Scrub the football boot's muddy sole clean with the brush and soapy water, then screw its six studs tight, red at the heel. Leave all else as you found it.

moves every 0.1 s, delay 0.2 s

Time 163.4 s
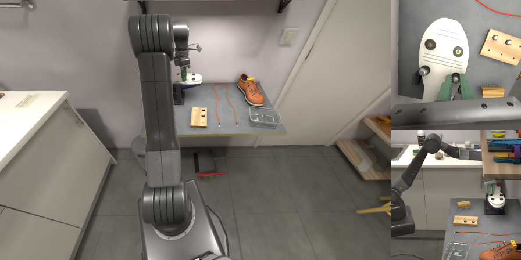C549 R486616443500600500513500401015e476537353

R500500499500554500500
R500500499501551500500
R500499499500532500500
R500499499500512500500
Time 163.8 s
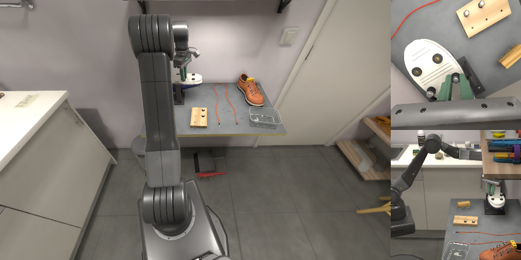C549 R486616443500600500439500421015e476537353

hold
hold
R500499499500499500510
hold
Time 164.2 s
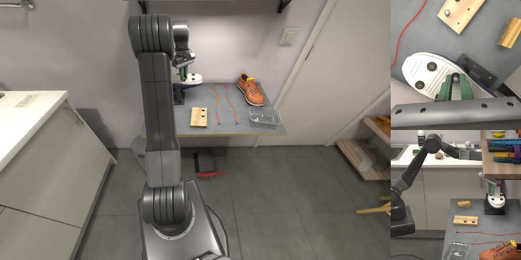C549 R486616443500600500424500435015e476537353

hold
hold
hold
hold
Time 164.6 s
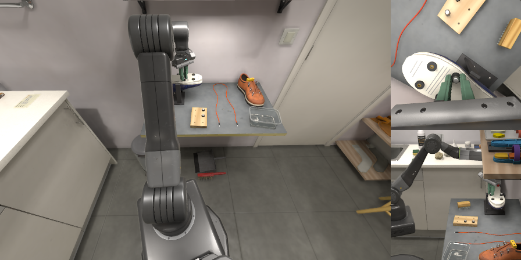C549 R486616443500600500425500434025e476537353

R499499498500497500500
R499499498500478500500
R499499499500457500500
R500499499500448500500
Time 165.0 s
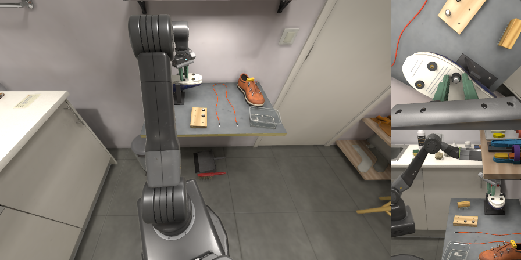C549 R486616443500600500429500430025e476537353

R500500499500446500500
R500499499500446500500
R499499499500446500500
R499499499500446500500
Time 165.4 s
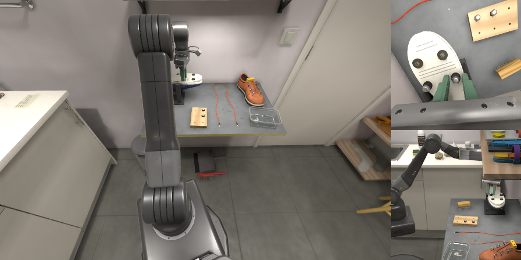C549 R486617443500600500497500400025e476537353

R500499498500446500500
R500499498500446500500
R500499499500446500500
R499499499500445500500
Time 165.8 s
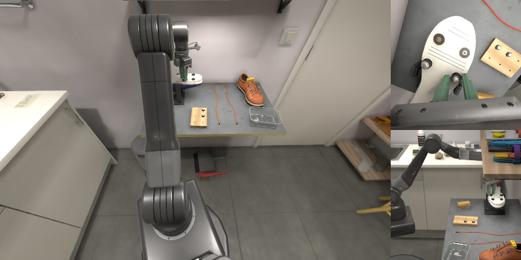C549 R486616443500600500570500428025e476537353

R500499499500445500500
R500499499500446500500
R500499499500446500500
R499499498500446500500
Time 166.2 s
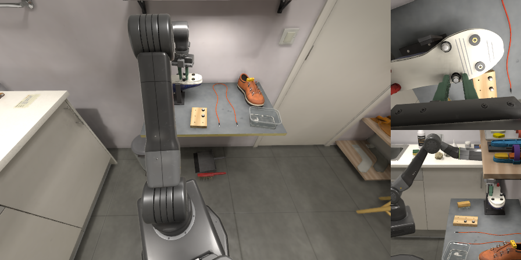C549 R486616443500600500600500501025e476537353

R499499498500446500500
R500499499500446500500
R500499499500446500500
R500500499500446500500
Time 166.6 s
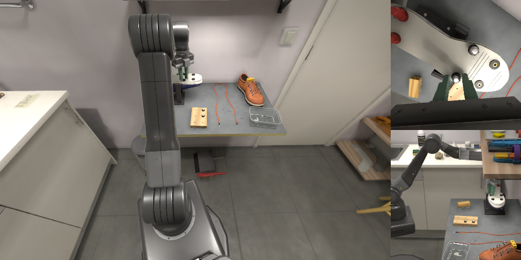C549 R486616443499600500569500573025e476537353

R499499499500446500500
R500499499501446500500
R500499498501445500500
R500499498500445500500
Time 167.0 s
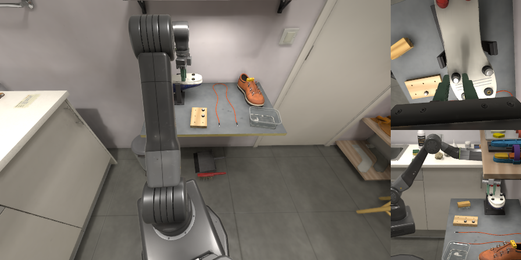C549 R486616443500600499495501600025e476537353

R499499499500446500500
R499499499500446500500
R500499499500450500500
R500499499500468500500
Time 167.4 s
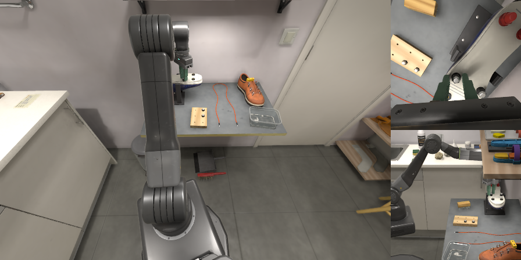C549 R486617443500600499424500566025e476537353

hold
hold
R500499499501500500475
hold
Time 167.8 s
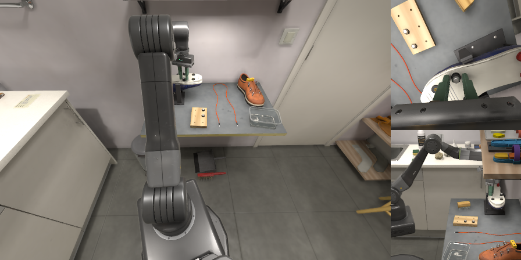C549 R486617443500600499405500532025e476538353

hold
hold
R500499498500504500500
R500499498500523500500
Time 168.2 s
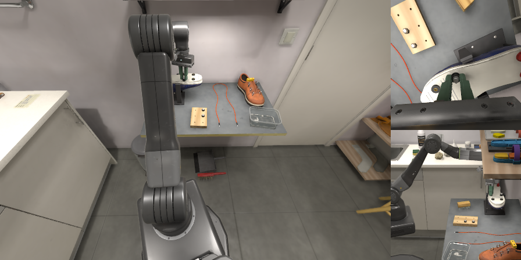C549 R486616443500600500405500532015e476537353

R500499498500542500500
R500499499500552500500
R499499499500554500500
R499499499500554500500
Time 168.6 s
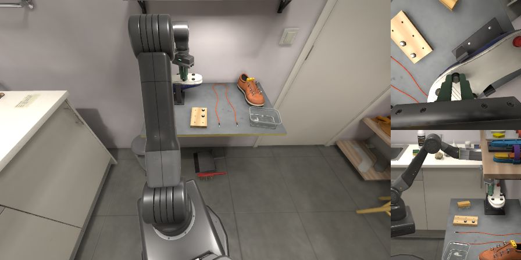C549 R486616443500600500427500568015e476537353

R499499499500553500500
R500499499500554500500
R500499499500554500500
R500499499500554500500
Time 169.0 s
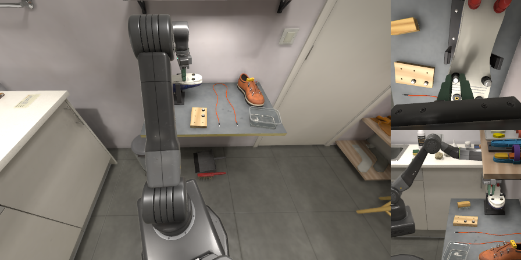C549 R486617443500600500497500600015e476537353

R500499499500554500500
R499499499500554500500
R499499499500554500500
R499499499500554500500
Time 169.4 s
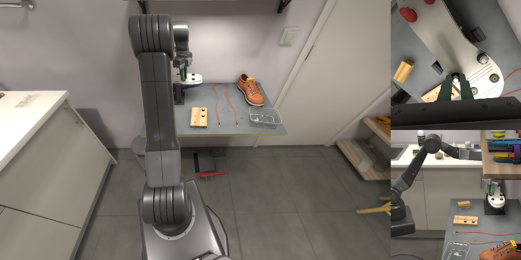C549 R486617443500600500570500571015e476537353

R500499499500554500500
R500499499500554500500
R500499499500554500500
R500499499500554500500
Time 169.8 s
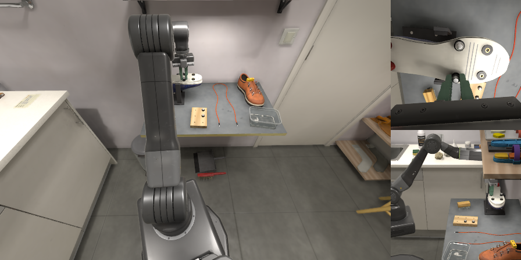C549 R486617443500600500600500499015e476537353

R500499499501554500500
R500499499501554500500
R500499499500551500500
R500499499500540500500
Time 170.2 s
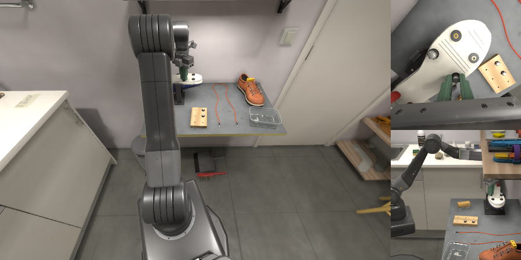C549 R486617443500600500569500427015e476537353

R500499498500528500500
R500499498500522500500
R500499499500520500500
R500499499500521500500
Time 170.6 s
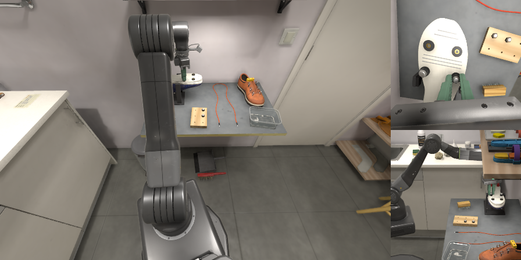C549 R486617443500600500522500402015e476537353

R500499499500495500500
hold
hold
hold
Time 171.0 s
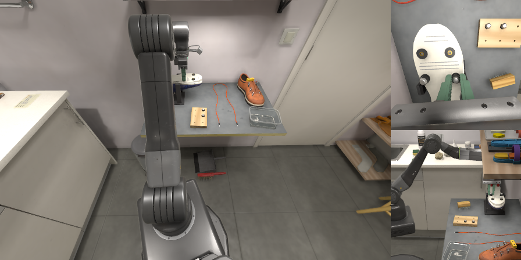C549 R486617443500600500516500401015e476537353

hold
R499499499500501500516
R499498499
R499492499501500500500
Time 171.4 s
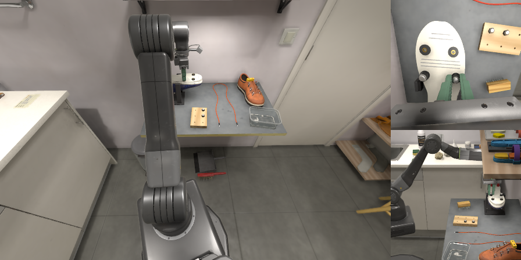C549 R486617443500600500517500401015e476537353

R500484498501498500500
R503479493500492500500
R506482489500485500500
R511488482500482500500
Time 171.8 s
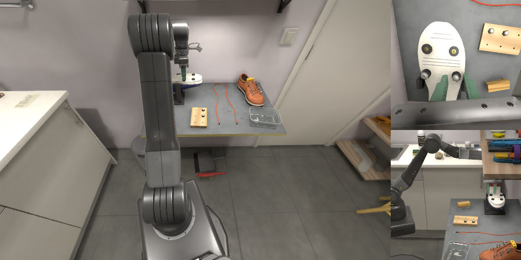C549 R486613443500600500519500402031e477536351

R515494476500482500500
R517498474500482500500
R517500474500481500500
R516502474500481500500
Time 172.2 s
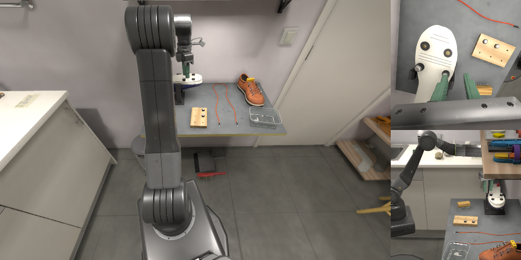C549 R491608435500600500544500410031e479530344

R515503475500482500500
R515504476500482500500
R515505478500482500500
R513506479500482500500
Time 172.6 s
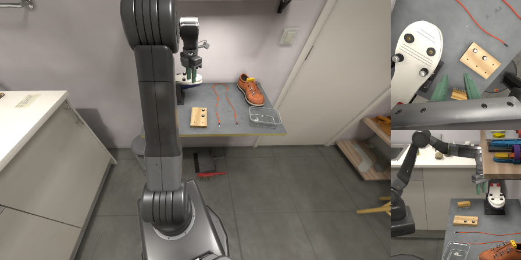C549 R498610425499600501567501426031e482525336

R513507480500481499500
R512509480500481499500
R511510481500482500500
R510512483499482500500
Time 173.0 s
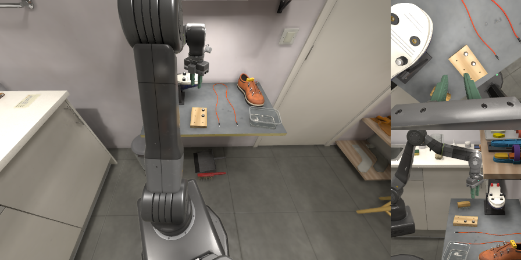C549 R504613416500600501585500448031e484522331

R510514484500482500500
R509515486500481500500
R508516487500481500500
R506518489500482499500
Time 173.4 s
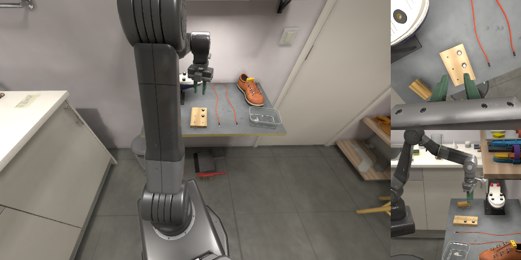C549 R509619409499600500596501473031e486521329

R505520490500482499500
R504522491500482500500
R504524493500482500500
R503526495500481500500
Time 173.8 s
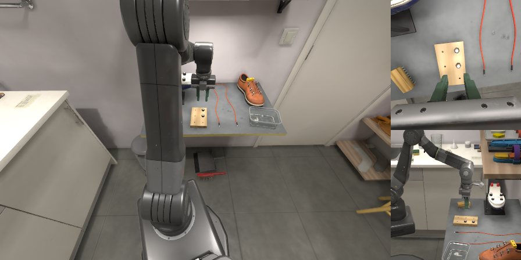C549 R512627405500600500600500500031e487522330

R501527497500482500500
R500523498500486500500
R500516498500491500500
R500507498501495500500
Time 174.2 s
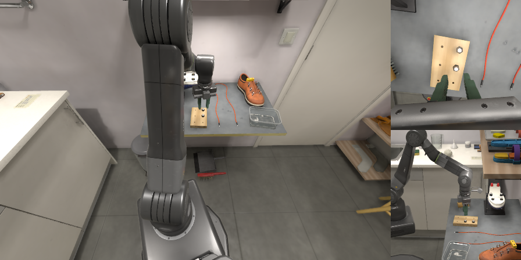C549 R513639404499600500596501527031e488525335

hold
R499499499
hold
hold
